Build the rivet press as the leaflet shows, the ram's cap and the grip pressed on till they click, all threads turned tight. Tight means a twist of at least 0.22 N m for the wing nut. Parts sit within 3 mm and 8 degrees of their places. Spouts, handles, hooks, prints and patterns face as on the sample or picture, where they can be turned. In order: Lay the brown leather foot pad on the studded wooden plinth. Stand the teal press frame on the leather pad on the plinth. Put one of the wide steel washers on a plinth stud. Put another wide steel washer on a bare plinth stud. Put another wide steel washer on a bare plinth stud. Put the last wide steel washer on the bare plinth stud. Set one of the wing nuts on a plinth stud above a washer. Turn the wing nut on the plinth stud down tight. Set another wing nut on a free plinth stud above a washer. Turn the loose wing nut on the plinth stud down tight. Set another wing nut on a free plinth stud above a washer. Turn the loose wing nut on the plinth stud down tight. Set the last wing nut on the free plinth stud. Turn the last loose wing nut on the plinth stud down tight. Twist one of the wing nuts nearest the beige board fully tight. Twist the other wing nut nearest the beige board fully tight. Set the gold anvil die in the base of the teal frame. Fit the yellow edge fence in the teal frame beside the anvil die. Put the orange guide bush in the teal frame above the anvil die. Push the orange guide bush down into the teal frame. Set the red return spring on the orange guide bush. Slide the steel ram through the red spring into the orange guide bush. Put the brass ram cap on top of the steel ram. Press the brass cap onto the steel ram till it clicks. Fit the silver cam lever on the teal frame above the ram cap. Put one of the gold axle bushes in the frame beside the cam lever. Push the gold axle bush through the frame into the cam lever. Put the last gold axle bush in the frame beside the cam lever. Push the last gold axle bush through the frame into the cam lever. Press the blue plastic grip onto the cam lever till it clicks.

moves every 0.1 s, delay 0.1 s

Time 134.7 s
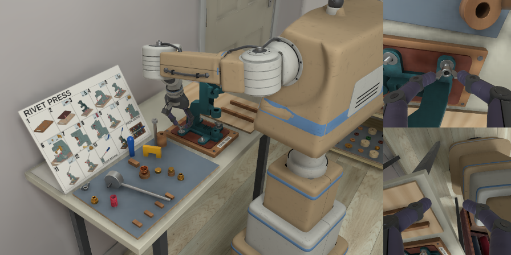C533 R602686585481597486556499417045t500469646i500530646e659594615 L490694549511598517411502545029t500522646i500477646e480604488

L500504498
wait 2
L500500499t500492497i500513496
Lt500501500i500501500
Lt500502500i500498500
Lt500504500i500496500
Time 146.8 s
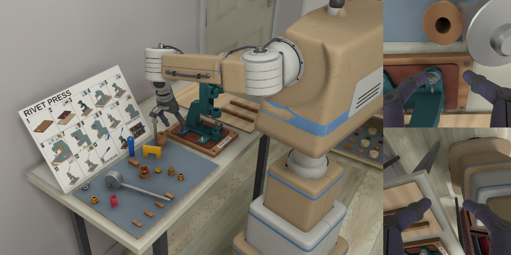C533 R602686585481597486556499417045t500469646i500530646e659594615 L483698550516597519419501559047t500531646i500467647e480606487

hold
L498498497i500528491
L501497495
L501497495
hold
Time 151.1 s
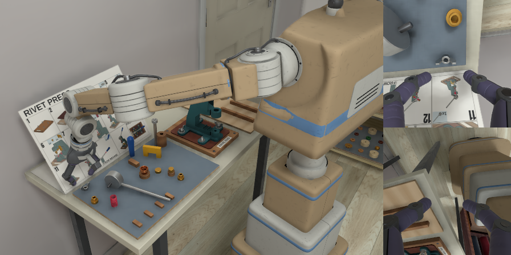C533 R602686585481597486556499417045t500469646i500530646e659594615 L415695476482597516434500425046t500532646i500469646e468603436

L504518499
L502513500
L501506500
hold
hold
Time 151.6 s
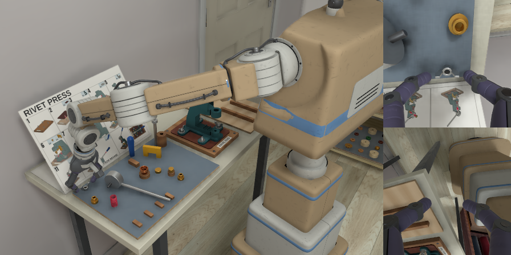C533 R602686585481597486556499417045t500469646i500530646e659594615 L416703476482597516434500425046t500532646i500469646e469607437

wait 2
Lt500496500i500505500
hold
Lt500496500
Lt500496500i500505500
Lt500496500i500505500
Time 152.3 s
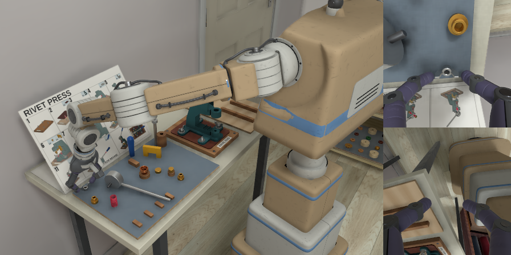C533 R602686585481597486556499417045t500469646i500530646e659594615 L416703476481597516434500425038t500528646i500474646e469607437

Lt500496500
Lt500500501i500501500
Lt500494498i500509497
Lt500488496i500518494
Lt500483494i500524491
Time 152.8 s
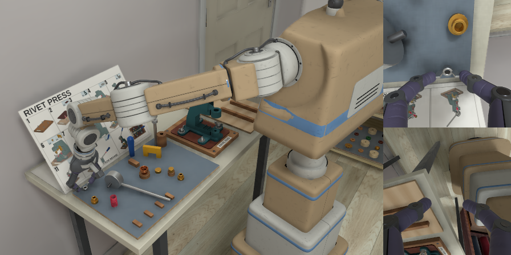C533 R602686585481597486556499417045t500469646i500530646e659594615 L416703476481597516434500425031t500525646i500477646e469607437

hold
Lt500484494i500524491
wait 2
L503488501500501500500
L507478504500504501500
L518475514502510503500
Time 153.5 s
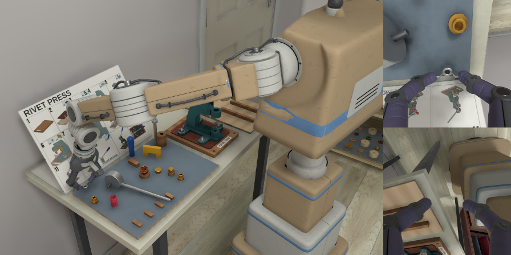C533 R602686585481597486556499417045t500469646i500530646e659594615 L417700476481597517433500425029t500523645i500478646e469606436

L530477523503517504500
L540477530504523504500
L545477534505526503500e502489488
L550481535504528501500
L552486534502529498500
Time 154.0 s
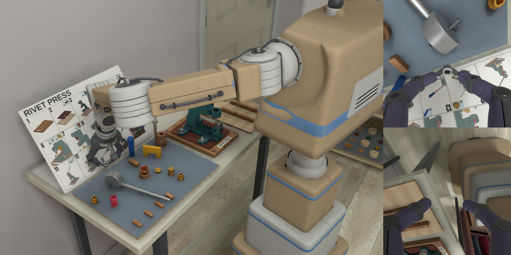C533 R602686585481597486556499417045t500469646i500530646e659594615 L435688491483594529411498455029t500523645i500478646e470600427

L553494531499530495500
L556499530496530494500
L557502529494529494500
L557502528493528495500
L558501529494527497500e497499549
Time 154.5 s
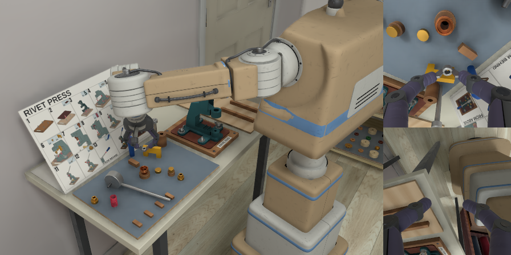C533 R602686585481597486556499417045t500469646i500530646e659594615 L464687507507596527400505506029t500523645i500478646e468600437

L557499530496524500500e500497549
L556496530499521502500
L555495530501519502500
L554494530503518502500
L550495528504516502500
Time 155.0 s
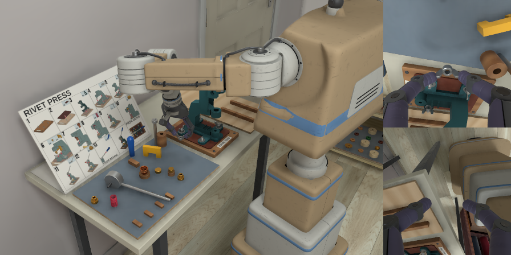C533 R602686585481597486556499417045t500469646i500530646e659594615 L494686524514597518411505545029t500523645i500478646e468599461

L540501523504512502500
L528509518503508501500
L517514512
L509516508
L504510503
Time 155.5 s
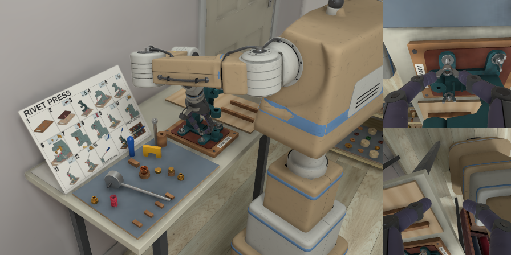C533 R602686585481597486556499417045t500469646i500530646e659594615 L510690534515597520419500559029t500523645i500478646e474603476

L501503500
hold
hold
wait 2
L499498498
L499499497
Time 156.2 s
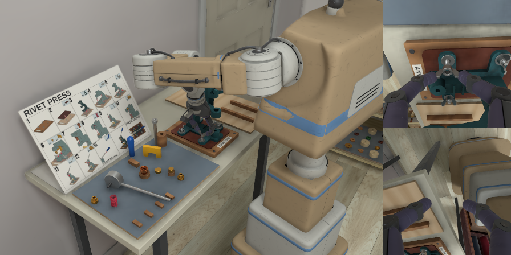C533 R602686585481597486556499417045t500469646i500530646e659594615 L510692535515597520419500559029t500523645i500478646e474606478

hold
L500499498
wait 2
L500500500498501501500
L501501500497501502500
L501503500498500502500
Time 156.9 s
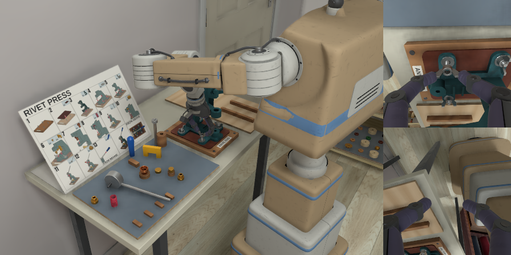C533 R602686585481597486556499417045t500469646i500530646e659594615 L510693535515597519420501559029t500523645i500478646e475605478

L500504500499500501500
L500506499
L500506498
hold
hold
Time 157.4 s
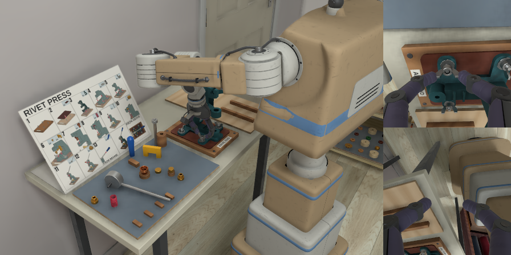C533 R602686585481597486556499417045t500469646i500530646e659594615 L510696535513598517420501560029t500523645i500478646e476607480

L500499499
hold
Lt500488496i500518494
Lt500496499i500506498
Lt500501500i500499500
Lt500503500i500497500
Lt500505500i500496500
Lt500507500i500494500
Lt500504500
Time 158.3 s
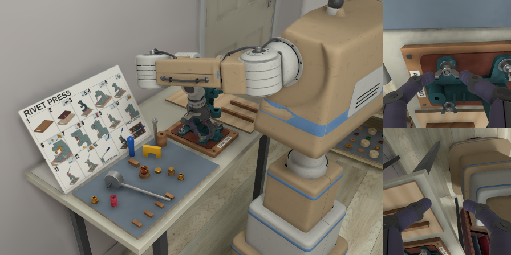C533 R602686585481597486556499417045t500469646i500530646e659594615 L510696535513598517420501560034t500526645i500475646e476607480

hold
Li500499500
hold
hold
L505501500502500499500
L510502502503499499500
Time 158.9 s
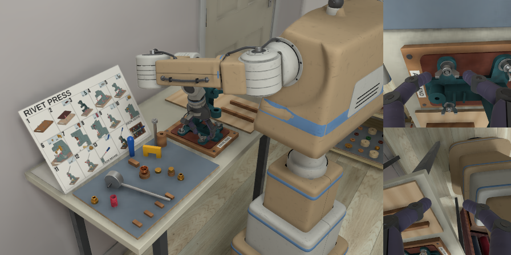C533 R602686585481597486556499417045t500469646i500530646e659594615 L510696535513598517420500560044t500531646i500470646e476607480

L514502500502499499500
L518500498
L519499494
L517498489
L511499484e498499497
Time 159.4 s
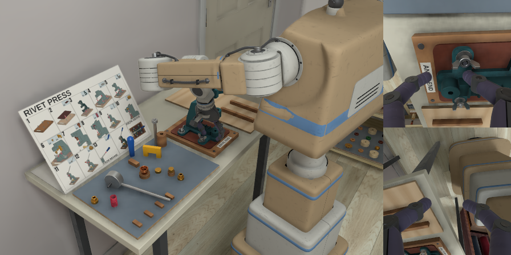C533 R602686585481597486556499417045t500469646i500530646e659594615 L519697535514597519419500559044t500531646i500470646e477610482

L505499481
L498499481
L492500482
L485500486
L481500493t500501501
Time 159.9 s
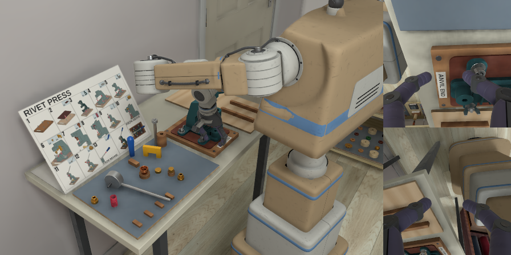C533 R602686585481597486556499417045t500469646i500530646e659594615 L519697526514597520419500559043t500530645i500470646e475609477

L481499504500500500500
L485499512
L492499518
L501498519
L510498516t500503500
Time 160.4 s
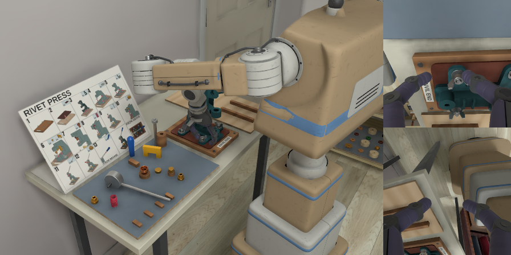C533 R602686585481597486556499417045t500469646i500530646e659594615 L511697531515597519419500559043t500530646i500470646e474608475

L516498511
L519499503
L519499495
L515499487t500498500
L509499481t500497500
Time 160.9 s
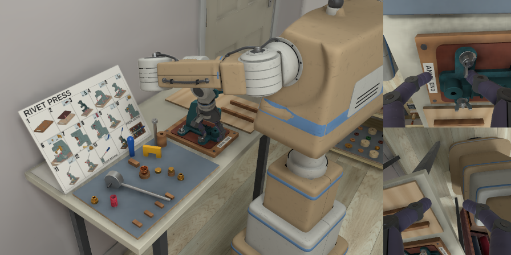C533 R602686585481597486556499417045t500469646i500530646e659594615 L519697534514597520419500559048t500534646i500470646e477610482

L501500479t500496500
L494500481
L487500486t500496500
L483499492
L481499501
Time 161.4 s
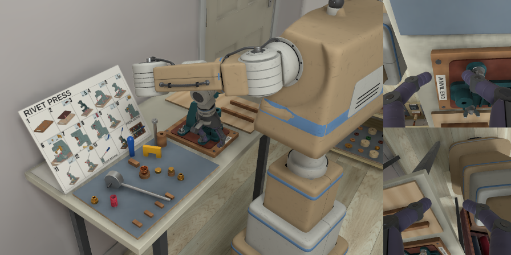C533 R602686585481597486556499417045t500469646i500530646e659594615 L518698526514597519420500559042t500529646i500470646e474610475

L482499509t500501500
L489499515t500503500
L497498519
L506498518t500504500
L514499513t500504500e509500518
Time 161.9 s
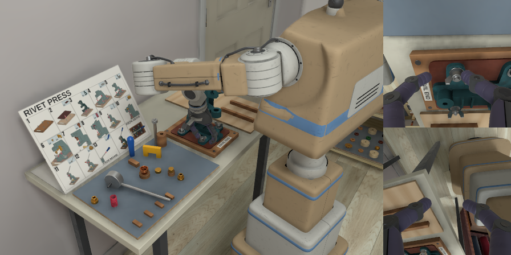C533 R602686585481597486556499417045t500469646i500530646e659594615 L512697532514597519419500559042t500529646i500470646e475609476

L518499505t500503500e507499514
L519499497
L517499489
L511499484t500498500
L504499481
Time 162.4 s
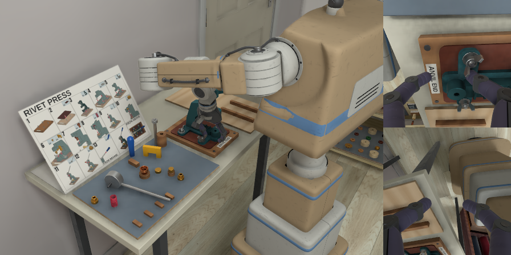C533 R602686585481597486556499417045t500469646i500530646e659594615 L520698533514597520419500559048t500535646i500470646e477610481

L498499480t500496499
L490500483t500495499
L484500488
L481499497t500498500
L481499506
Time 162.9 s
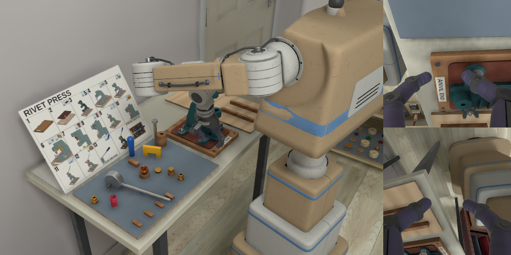C533 R602686585481597486556499417045t500469646i500530646e659594615 L517698525514597519420500559043t500529645i500470646e474610474

L486499514t500501501
L493499519t500503501
L503498519t500504501
L511498515t500504501
L517499508t500504501
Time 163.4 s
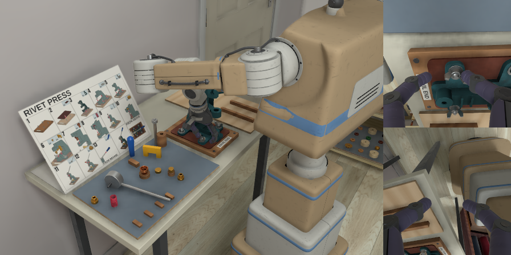C533 R602686585481597486556499417045t500469646i500530646e659594615 L512698533515597519419500559043t500529646i500470646e475609477

L520499501
L518499492
L514499486
L507499481t500497499
L500499480
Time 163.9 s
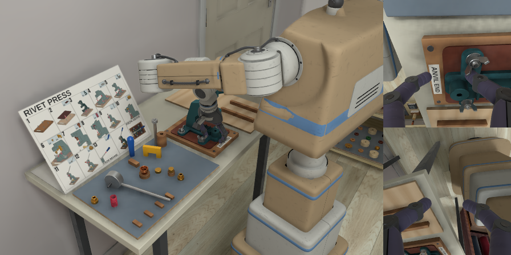C533 R602686585481597486556499417045t500469646i500530646e659594615 L521698532514597520419500559048t500534647i500470646e477611481

L492500482t500496499
L486500486t500497499
L482500494
L481499502
L484499511
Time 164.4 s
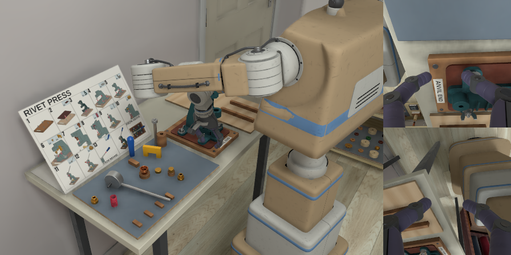C533 R602686585481597486556499417045t500469646i500530646e659594615 L515698526514597519420500559042t500529645i500470646e474610473

L490498517t500502501
L500498518e506496516
L507499515t500503501
L507499509t500503501
hold
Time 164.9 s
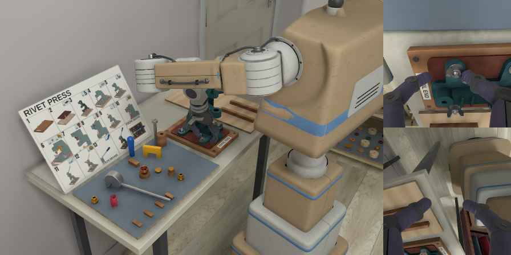C533 R602686585481597486556499417045t500469646i500530646e659594615 L513698534514597519419500559044t500530646i500470646e475609478

Lt500501500
hold
hold
L503499499
L505499499t500499500
L507499499
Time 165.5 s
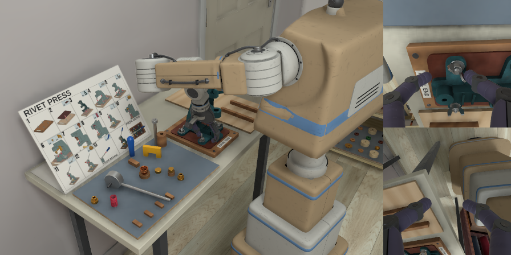C533 R602686585481597486556499417045t500469646i500530646e659594615 L514698534514597519419500559046t500533646i500470646e476609479

L507499499t500498500
hold
Lt500497499
Lt500496499
hold
L502498499t500495499
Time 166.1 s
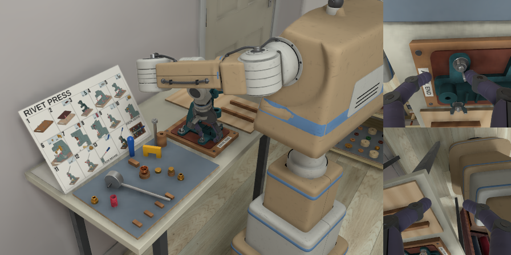C533 R602686585481597486556499417045t500469646i500530646e659594615 L515698534514597519419500559046t500533646i500470646e477609480

L503498498
L505498498t500495499
L506498498t500494499
L506498498
Lt500493499
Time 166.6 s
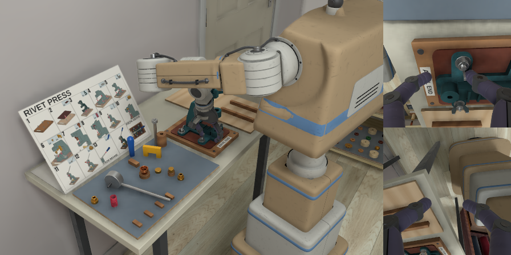C533 R602686585481597486556499417045t500469646i500530646e659594615 L516698534514597519419500559047t500533646i500470646e477610480

Lt500492499
hold
Lt500491499
L504499498
L505499498t500490498
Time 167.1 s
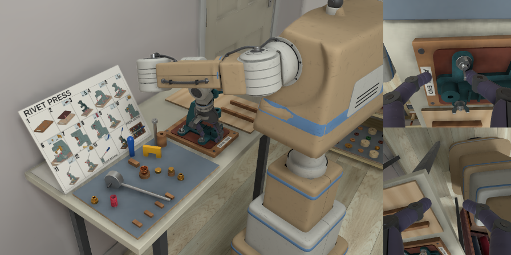C533 R602686585481597486556499417045t500469646i500530646e659594615 L517698534514597520419500559047t500533647i500470646e477610480

L506500498
L506500498t500490498
Lt500489498
L505499498
hold
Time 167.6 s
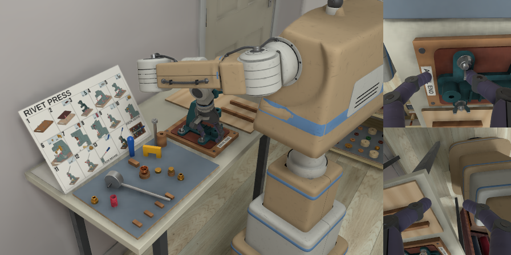C533 R602686585481597486556499417045t500469646i500530646e659594615 L517698534514597520419499559046t500533646i500470646e477610481

Lt500488497
hold
L505498497
Lt500488497
L505498497t500487497
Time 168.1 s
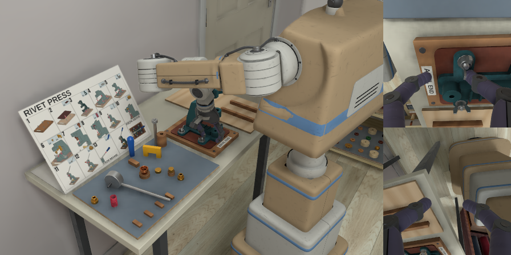C533 R602686585481597486556499417045t500469646i500530646e659594615 L517698534514597520419500559046t500533646i500470646e477610481

hold
hold
L506498497t500486497
L506498496
Lt500485497
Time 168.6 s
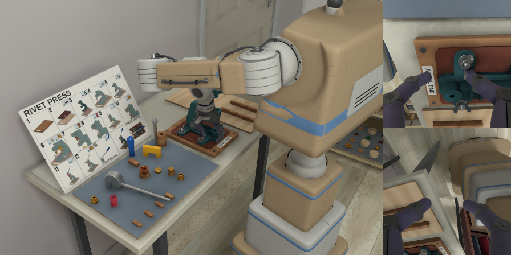C533 R602686585481597486556499417045t500469646i500530646e659594615 L518698534514597520419500559046t500533646i500470646e477610481

hold
Lt500484496
hold
Lt500483496
L506499497
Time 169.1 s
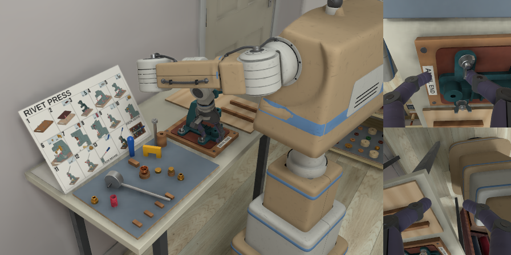C533 R602686585481597486556499417045t500469646i500530646e660594615 L518698534514597520419500559046t500533646i500470646e477610481

L506499496
L506498496t500482495
hold
hold
Lt500481495
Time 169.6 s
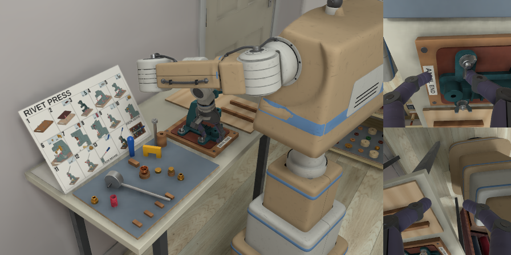C533 R602686585481597486556499417045t500469646i500530646e660594615 L518698534514597520419499559046t500533646i500470646e477610481

hold
Lt500481495
hold
L506499496t500481495
L507499495t500480495
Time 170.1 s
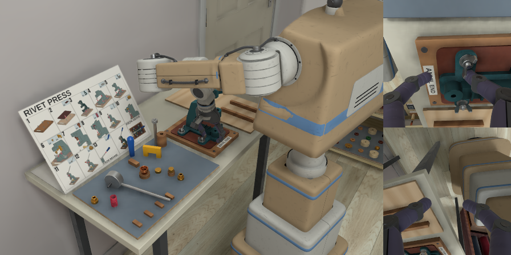C533 R602686585481597486556499417045t500469646i500530646e660594615 L518698534514597520419499559045t500532646i500470646e477610481

hold
Lt500480494
hold
hold
Lt500480494
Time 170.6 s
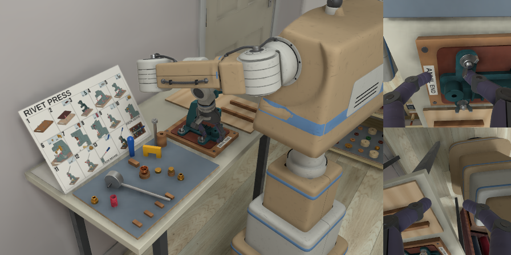C533 R602686585481597486556499417045t500469646i500530646e660594615 L518698534513597520419499559045t500532646i500470646e477610481

hold
Lt500479494
hold
hold
L505498494
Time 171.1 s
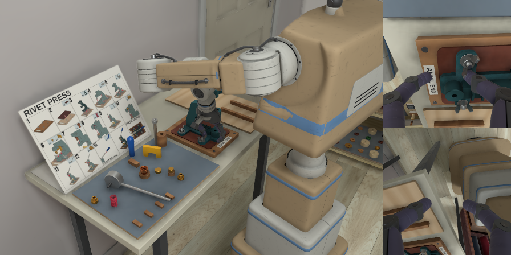C533 R602686585481597486556499417045t500469646i500530646e660594615 L518698534514597520419499559045t500531646i500470646e477610481

hold
L506499494
hold
hold
hold
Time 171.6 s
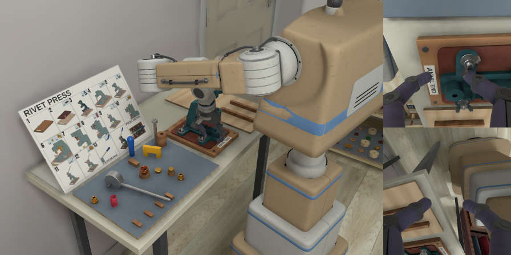C533 R602686585481597486556499417045t500469646i500530646e660594615 L518698533514597520419499559045t500531646i500470646e477610481

hold
hold
hold
L505499493
hold
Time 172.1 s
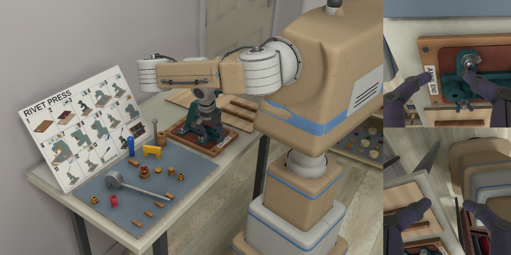C533 R602686585481597486556499417045t500469646i500530646e660594615 L519698533514597520419499559044t500531646i500470646e477610481

L505500493
hold
L505499493
hold
hold
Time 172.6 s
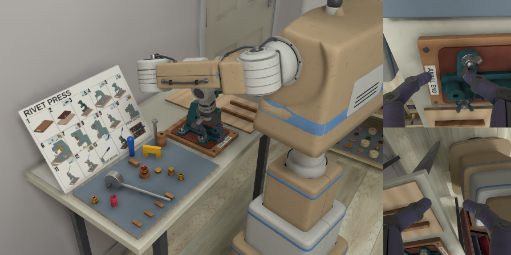C533 R602686585481597486556499417045t500469646i500530646e660594615 L519698533514597520419499559045t500531646i500470646e477610480

L505499492t500479494
hold
L505500492
hold
hold
